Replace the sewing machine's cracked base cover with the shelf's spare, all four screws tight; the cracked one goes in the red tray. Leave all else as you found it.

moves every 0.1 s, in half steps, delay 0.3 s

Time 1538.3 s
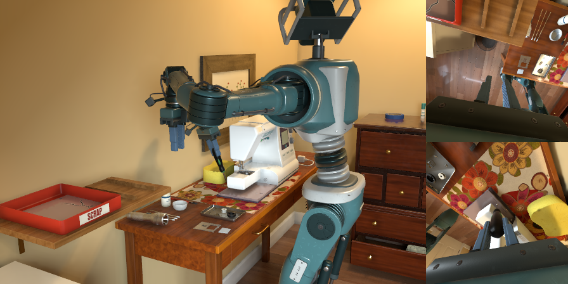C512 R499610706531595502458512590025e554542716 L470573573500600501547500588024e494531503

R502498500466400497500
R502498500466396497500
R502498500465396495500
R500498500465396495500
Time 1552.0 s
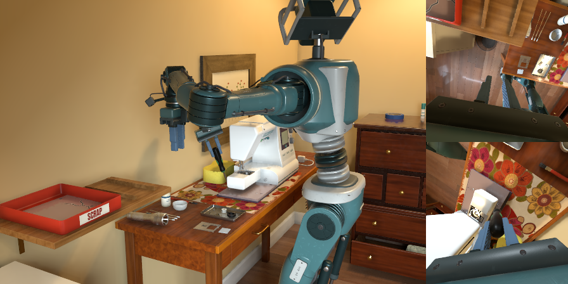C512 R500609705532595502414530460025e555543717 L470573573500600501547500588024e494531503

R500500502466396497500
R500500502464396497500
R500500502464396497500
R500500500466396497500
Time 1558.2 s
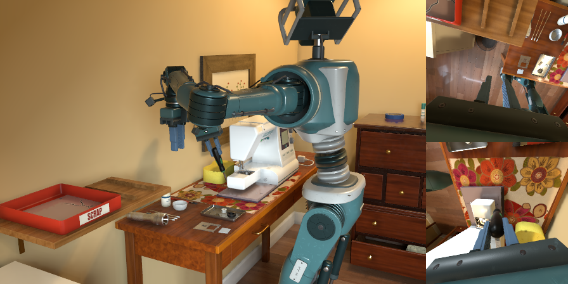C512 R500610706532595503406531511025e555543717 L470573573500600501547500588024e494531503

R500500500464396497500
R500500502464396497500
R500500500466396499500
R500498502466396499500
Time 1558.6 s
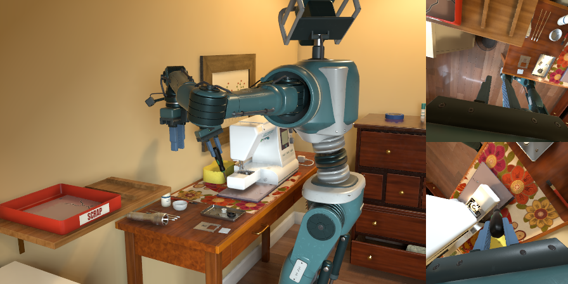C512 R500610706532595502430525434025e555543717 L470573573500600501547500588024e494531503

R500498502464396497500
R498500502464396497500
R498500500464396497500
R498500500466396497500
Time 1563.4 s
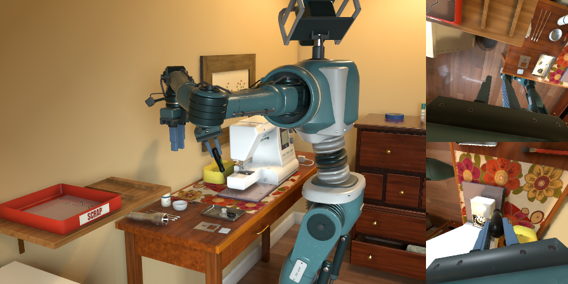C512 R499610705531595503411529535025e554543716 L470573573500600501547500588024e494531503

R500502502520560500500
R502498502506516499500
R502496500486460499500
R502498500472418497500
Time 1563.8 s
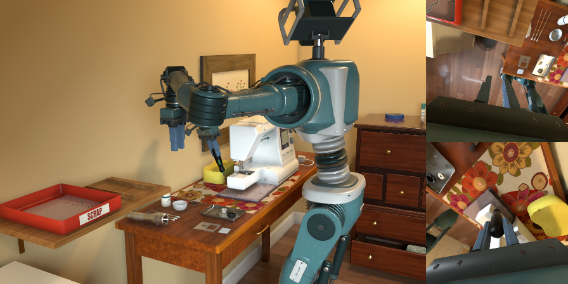C512 R499610706531595502458512590025e554544716 L470573573500600501547500588024e494531503

R502498500468400497500
R502498500466396497500
R502498500466396497500
R500500500466396497500
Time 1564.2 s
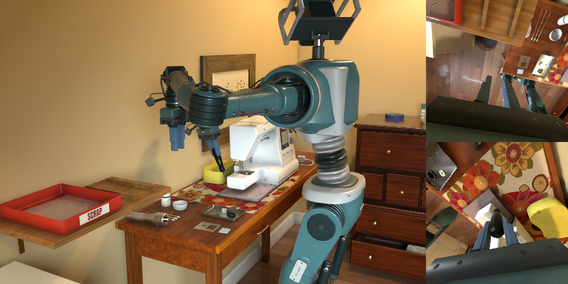C512 R499610706531595502435520574025e555544717 L470573573500600501547500588024e494531503

R500500500464396497500
R500500500464396497500
R502500500466396497500
R502498500466396499500
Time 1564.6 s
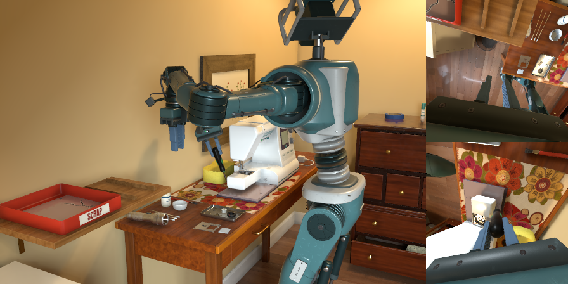C512 R500610706532595502406532490025e555544717 L470573573500600501547500588024e494531503

R500498502464396497500
R500500502464396497500
R500500500464396497500
R500500502466396497500
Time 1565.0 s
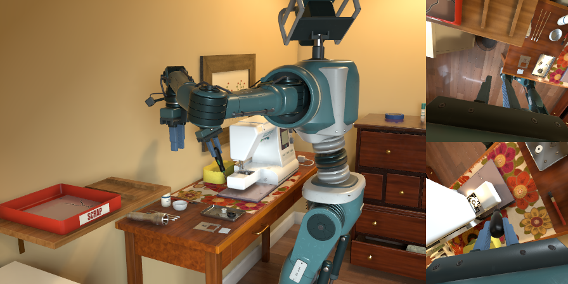C512 R500609706531595503444521420025e555543717 L470573573500600501547500588024e494531503

R498500502464396497500
R498500502464396497500
R498500500464396499500
R498500500464396499500
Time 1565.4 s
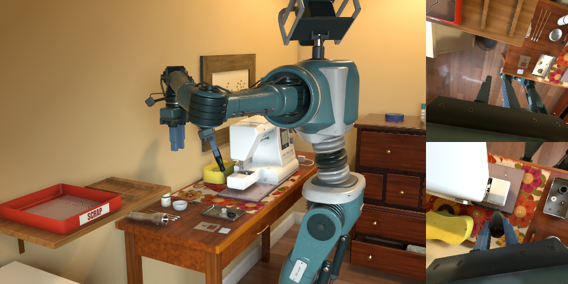C512 R500610706532595503509500400025e555544717 L470573573500600501547500588024e494531503

R500500502466396497500
R498500500466396497500
R498500500466396497500
R498500500464396497500
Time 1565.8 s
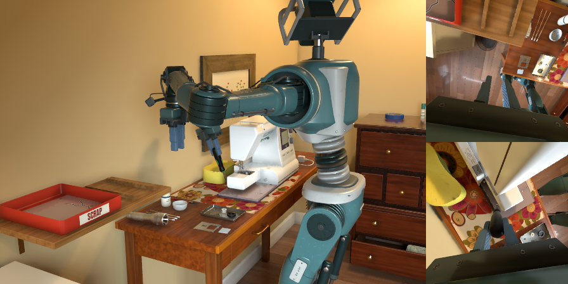C512 R500610706531595502576477439025e555544717 L470573573500600501547500588024e494531503

R498500500464396497500
R498500498466396497500
R498500498466396497500
R500500498466396497500
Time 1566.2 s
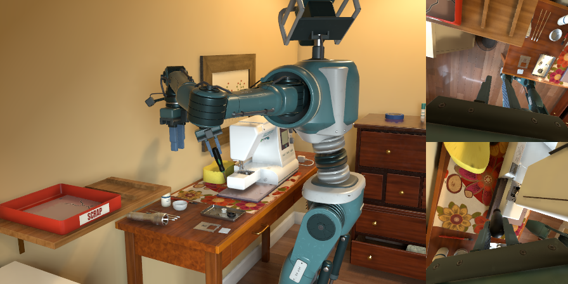C512 R499610706531595502593469517025e555544717 L470573573500600501547500588024e494531503

R500500498464396497500
R500500498468402497500
R500504498480438498500
R502506500
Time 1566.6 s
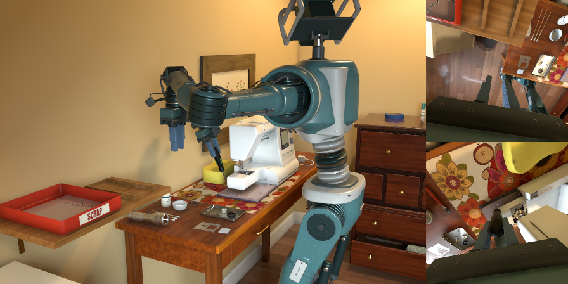C512 R499610706531595502551481584025e554544716 L470573573500600501547500588024e494531503

hold
hold
R502506502514544501500
R500506502530588503500
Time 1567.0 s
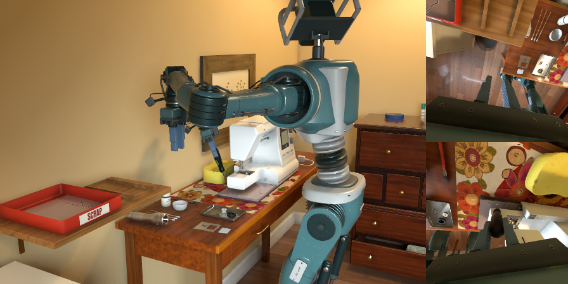C512 R499610706532595503506495600025e554544716 L470573573500600501547500588024e494531503

R502504502536604503500
R502504502536604503500
R502504504536606503500
R502504504536606503500e502494502
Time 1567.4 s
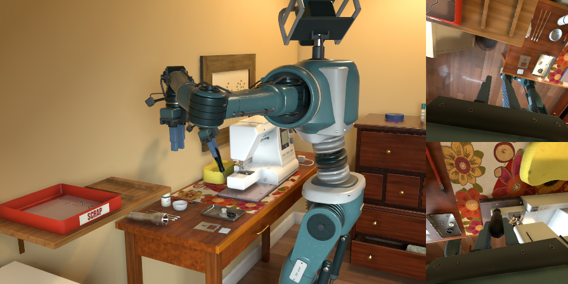C512 R499610706532595503546482587025e554544716 L470573573500600501547500588024e494531503

R504504502536604503500
R504504502536604503500
R504504502536604503500
R504504502536604503500
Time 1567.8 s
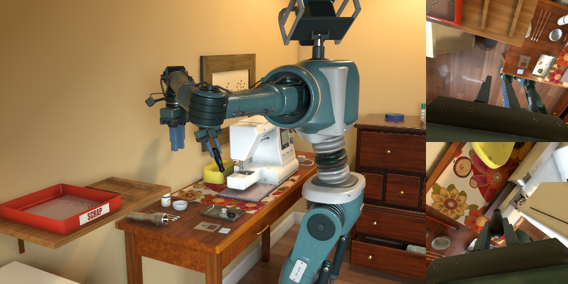C512 R499610706532595502589469533025e554544716 L470573573500600501547500588024e494531503

R504504500536604503500
R504504500536606503500
R502506500536604503500
R502506500536604503500
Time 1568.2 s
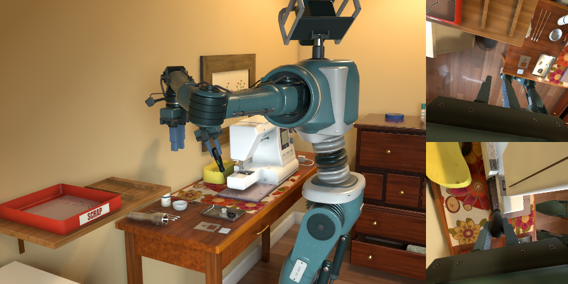C512 R500610706531595502579475444025e555544717 L470573573500600501547500588024e494531503

R502506500536604503500
R502506500534604503500
R502506500534604503500
R502506500536604503500
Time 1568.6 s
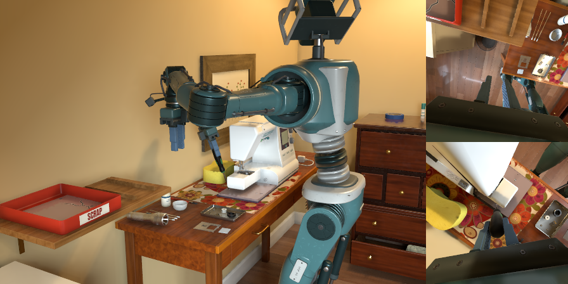C512 R500610706532595503514498401025e555544717 L470573573500600501547500588024e494531503

R502506500536604503500
R502506500536604503500
R502506500534604503500
R500506500534604503500
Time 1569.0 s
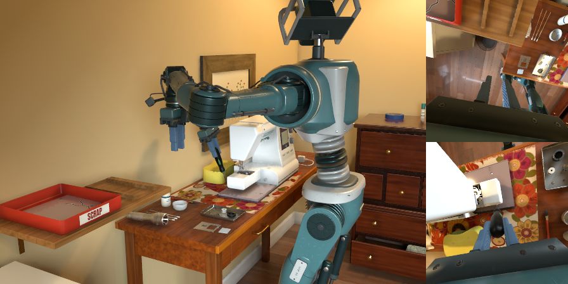C512 R500610705531595503441522423025e555544717 L470573573500600501547500588024e494531503

R500506502534606503500
R500506502536606503500e500496500
R500506502536604503500
R500506502534604503500
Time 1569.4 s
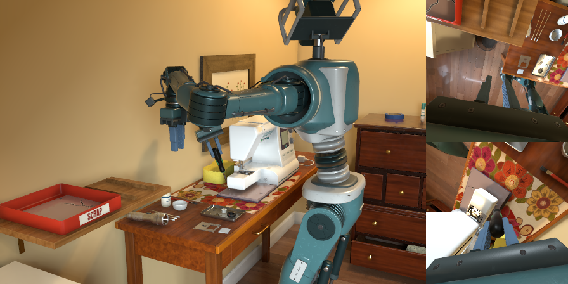C512 R500610705531595503406531484025e555544717 L470573573500600501547500588024e494531503

R500506502534604503500
R500506502532596503500
R502502502520560502500
R502498502506516499500
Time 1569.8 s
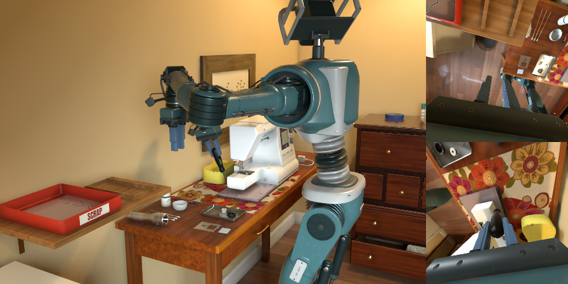C512 R499610705531595503425523562025e554544716 L470573573500600501547500588024e494531503

R502498500486460499500
R502498500472416497500
R502498500468400497500
R500498500466396497500
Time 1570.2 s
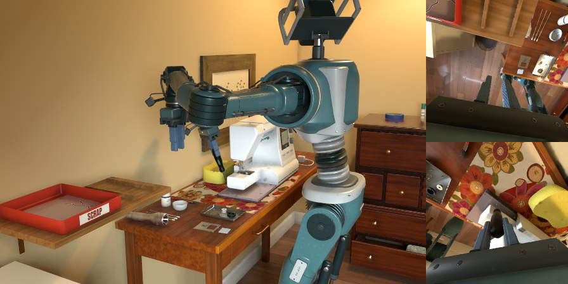C512 R499610706531595502456512589025e555544717 L470573573500600501547500588024e494531503

R500498500465396495500
R502498498465396495500
R502500500466396497500
R500500500464396499500
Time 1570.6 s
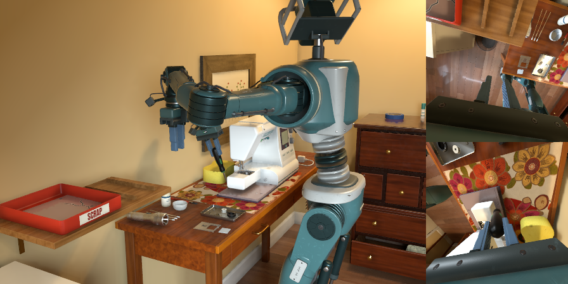C512 R499610706531595502413528540025e555544717 L470573573500600501547500588024e494531503

R500500502464396499500
R500500500464396499500
R500500502466396497500
R500500502466396497500
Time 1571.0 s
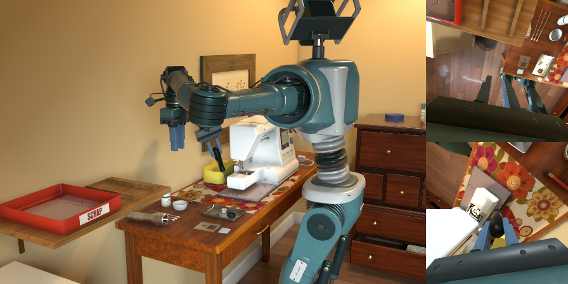C512 R500610705532595503414530460025e555544717 L470573573500600501547500588024e494531503

R500498502466396497500
R500498502466396497500
R500500502466396497500
R500500500464396497500
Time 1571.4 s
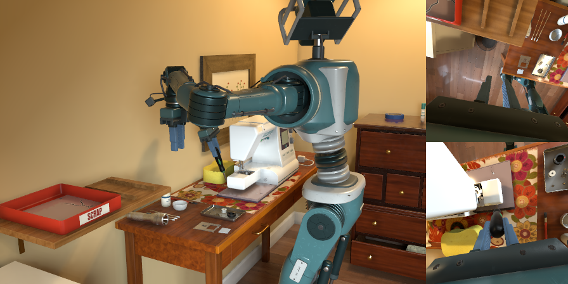C512 R500610706531595502470512405025e555544717 L470573573500600501547500588024e494531503

R498500500464396497500
R498500502464396497500
R498500500466396497500
R498500500466396497500
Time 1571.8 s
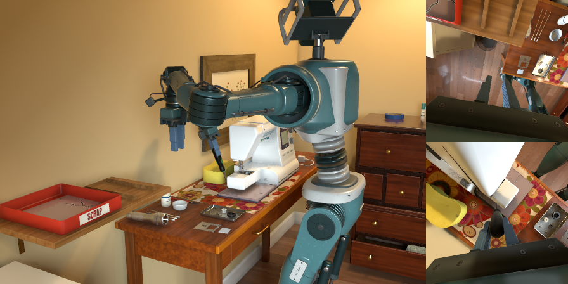C512 R500610706531595502554484418025e555544717 L470573573500600501547500588024e494531503

R498500500464396497500
R498500500464396497500
R498500500466396497500
R498500498466396497500
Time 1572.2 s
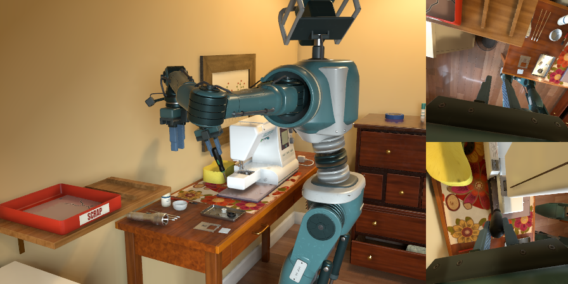C512 R499610706531595503592470476025e555544717 L470573573500600501547500588024e494531503

R500500498466396497500
R500500498464396497500
R498500500464396497500
R498500498468402497500
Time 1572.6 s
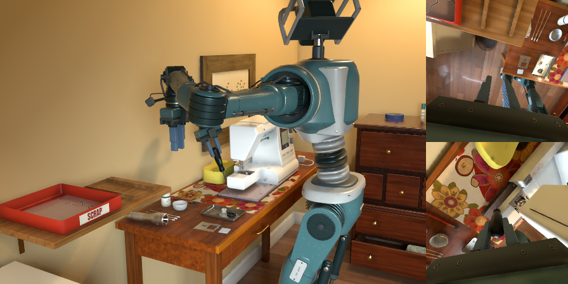C512 R499610706531595502573474563025e554544716 L470573573500600501547500588024e494531503

R502504498480438498500
R502506500
R502506500
R502506500500500500500
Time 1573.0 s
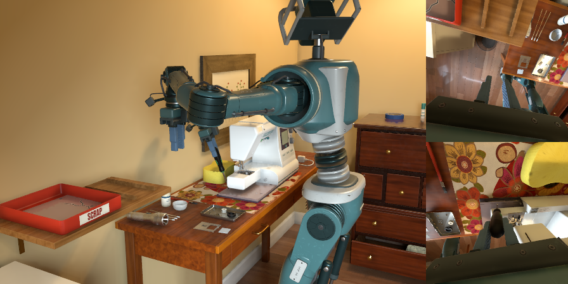C512 R499610706532595503510494599025e554544716 L470573573500600501547500588024e494531503

hold
hold
R502506502514544503500
R502506502530588503500
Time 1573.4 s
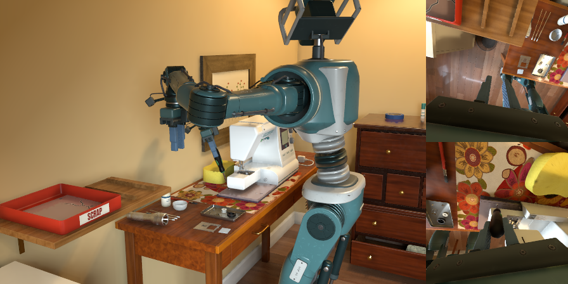C512 R499610706532595503506495600025e554544716 L470573573500600501547500588024e494531503

R502506502536604503500
R502506504536606503500
R502506504536606503500
R504504502536606503500
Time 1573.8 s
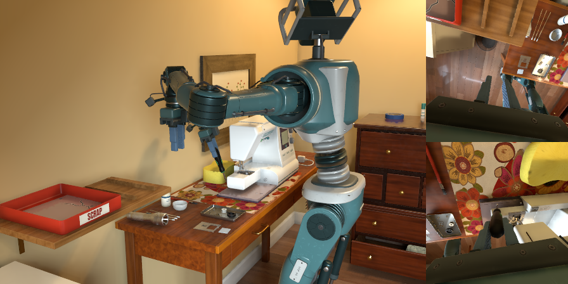C512 R499610706532595503536485592025e554544716 L470573573500600501547500588024e494531503

R504506502536606503500e504496504
R504506502536606503500
R504506502536606503500
R504506502536606503500
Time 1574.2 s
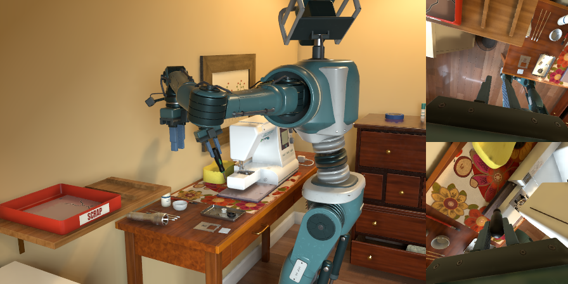C512 R499610706532595503592469523025e554544716 L470573573500600501547500588024e494531503

R504506500536606503500
R504506500536606503500
R504506500536606503500
R504506500536606503500
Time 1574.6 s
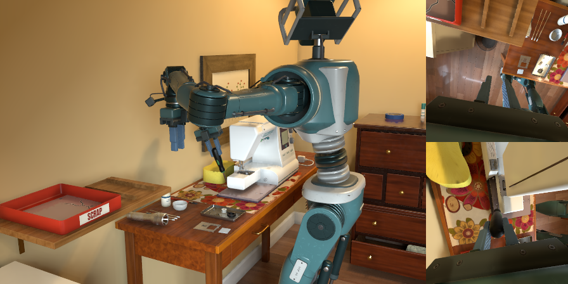C512 R499610706532595502579475444025e555544717 L470573573500600501547500588024e494531503

R502506500536604503500
R502506500536604503500
R502506500536606503500
R502506500536606503500
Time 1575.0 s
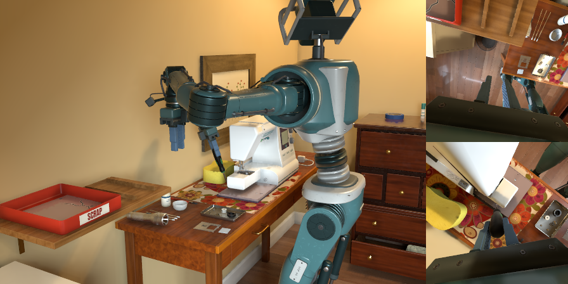C512 R500610706531595503524495403025e555544717 L470573573500600501547500588024e494531503

R502506500536606503500
R502506500534604503500
R502506502534604503500
R502506500536604503500
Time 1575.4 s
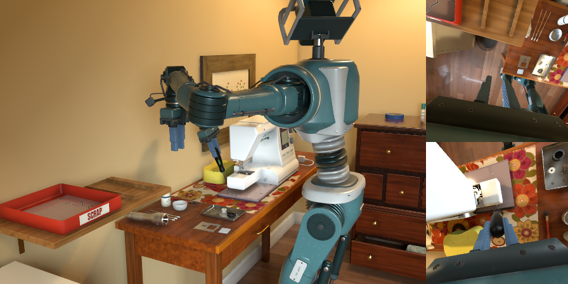C512 R500610705532595503440522423025e555544716 L470573573500600501547500588024e494531503

R500506500536606503500e500496500
R500508502536606503500
R500506502534604503500
R500506502534604503500
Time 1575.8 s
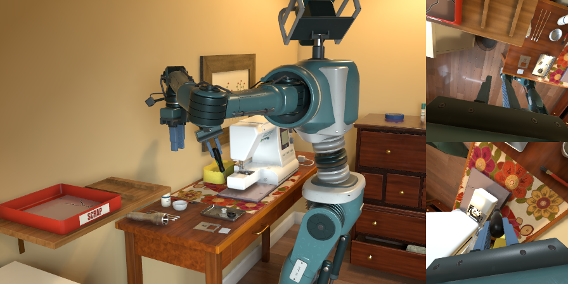C512 R499610705531595503405531494025e555544716 L470573573500600501547500588024e494531503

R502506502536604503500
R502506502534598503500
R502502502520562502500
R502498502504516500500
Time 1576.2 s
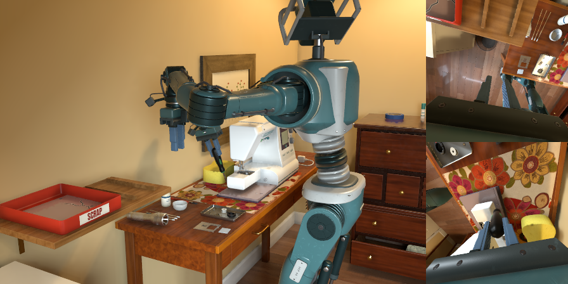C512 R499610705531595502431521570025e554544716 L470573573500600501547500588024e494531503

R502498502486460497500
R502498500472416497500
R502498500466400497500
R502500500466396497500
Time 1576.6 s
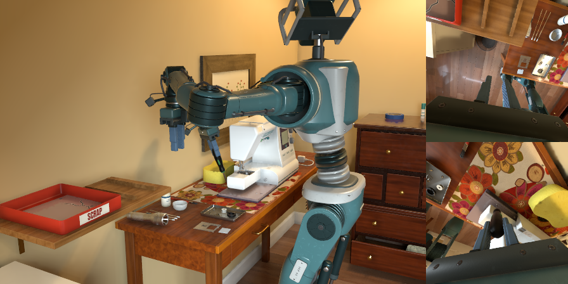C512 R499610706531595502456512589025e555544717 L470573573500600501547500588024e494531503

R502500500466396497500
R502500500465396495500
R502498500465396495500
R502498500466396497500
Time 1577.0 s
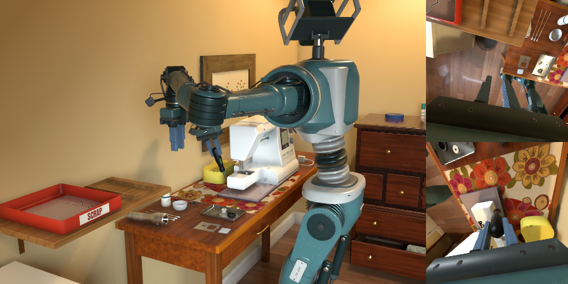C512 R500610706531595502409529530025e555544717 L470573573500600501547500588024e494531503

R502500502466396497500
R500500502466396497500
R500500500466396497500
R500500500466396497500
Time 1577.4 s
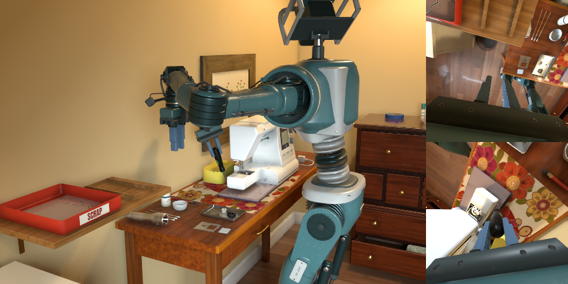C512 R500610705531595502418528451025e555544717 L470573573500600501547500588024e494531503

R500500502466396497500
R500498502466396497500
R500498502466396497500
R500500502464396497500
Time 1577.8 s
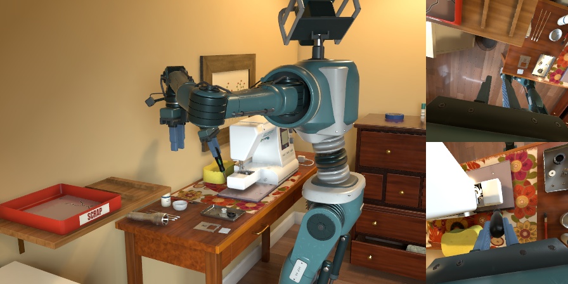C512 R500610706531595502479509403025e555544717 L470573573500600501547500588024e494531503

R498500502464396497500
R498500500464396497500
R498500500466396497500
R498500500466396497500
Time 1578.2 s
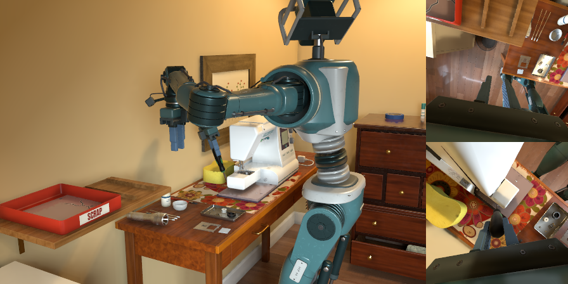C512 R500610706531595502546487412025e555544717 L470573573500600501547500588024e494531503

R498500500464396497500
R498500500464396497500
R498500500464396497500
R498500500466396497500
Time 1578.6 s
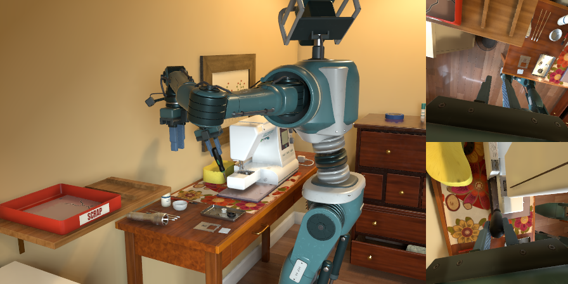C512 R499610706532595503594469486025e555544717 L470573573500600501547500588024e494531503

R500500498466396497500
R500500498464396497500
R498500498464396497500
R498502498468402499500
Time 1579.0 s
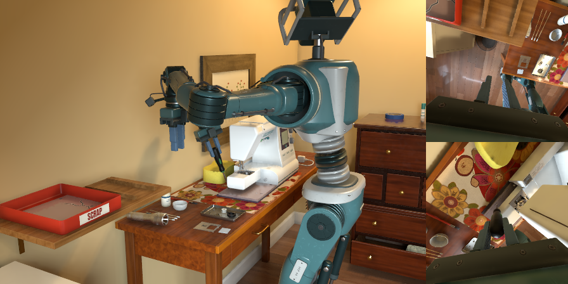C512 R499610706532595502579472555025e554544716 L470573573500600501547500588024e494531503

R502504498480438500500
R502506500
R502506500
R500506500500500500500
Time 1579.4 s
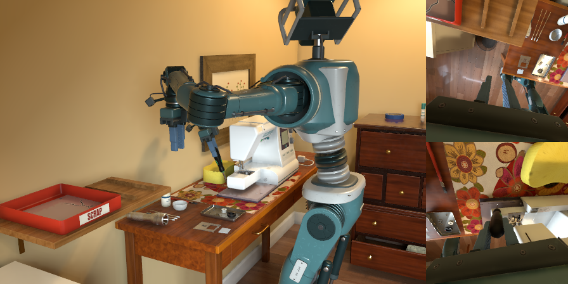C512 R499610706532595502516492598025e554544716 L470573573500600501547500588024e494531503

hold
hold
R502506502514544503500
R502506502530588503500
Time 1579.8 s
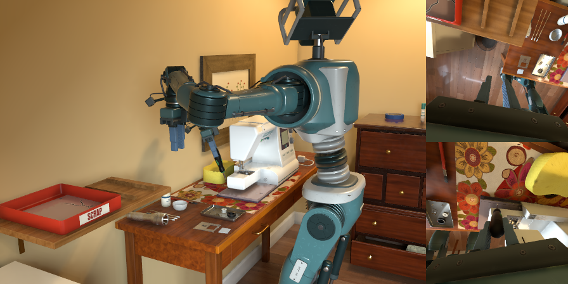C512 R499610706532595503506495600025e554544716 L470573573500600501547500588024e494531503

R502506502536604503500
R502506504536606503500
R502506504537606505500
R504506502537606505500e507496505
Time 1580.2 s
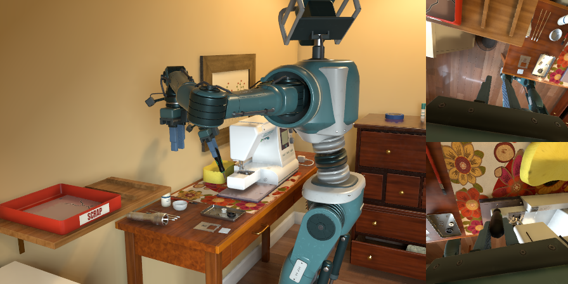C512 R499610706532595503545482588025e554545716 L470573573500600501547500588024e494531503

R504506502536606503500
R504506502536608503500
R504506502536608503500
R504506502536606503500
